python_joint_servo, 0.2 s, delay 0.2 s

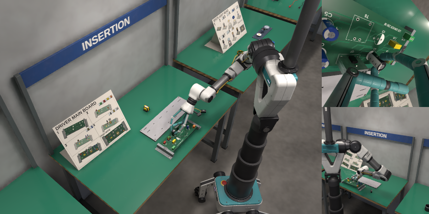R joints -13 48 -31 119 31 -37 -1, 443 -180 57, 50 45 -74, 54 50 67, 45, tips 0 53 154, 16 7 202, -15 6 202. Torso joints 525. Base. Camera 578 1031 1513, -3 -70 -71, -100 4 0
arm.servo_j([-0.227, 0.835, -0.536, 2.073, 0.541, -0.654, -0.017])
arm.gripper.move(0.045)
arm.move_thumb(0.000, 0.053, 0.154)
arm.move_index(0.016, 0.007, 0.202)
arm.move_middle(-0.015, 0.006, 0.202)
torso.move(0.525)
base.move(0.000, 0.000, 0.000)

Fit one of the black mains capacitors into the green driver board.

arm.servo_j([-0.226, 0.830, -0.540, 2.062, 0.540, -0.648, -0.022])
arm.gripper.move(0.030)
arm.move_index(0.009, 0.005, 0.200)
arm.move_middle(-0.008, 0.005, 0.200)
